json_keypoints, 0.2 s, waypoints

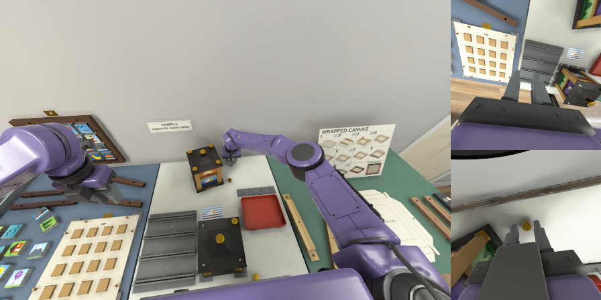R 645 -98 32, 12 0 -99, -2 -100 0, 34. L 349 290 302, 0 0 -100, 1 -100 0, 26. Base. Camera 129 -9 705, 67 -8 -74, -11 -99 0
{"right": {"points": [630.5, -98.1, 151.5, 645.8, -71.5, 32.4, 644.9, -125.0, 32.4]}, "left": {"points": [349.6, 290.4, 422.0, 349.7, 267.3, 302.0, 349.3, 312.9, 301.9]}, "base": [0.0, 0.0, 0.000]}

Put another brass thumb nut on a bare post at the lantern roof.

{"right": {"points": [629.4, -98.8, 138.3, 644.7, -72.2, 19.2, 643.8, -125.7, 19.2]}, "left": {"points": [349.5, 290.5, 421.9, 349.6, 267.4, 302.0, 349.2, 313.0, 301.9]}}
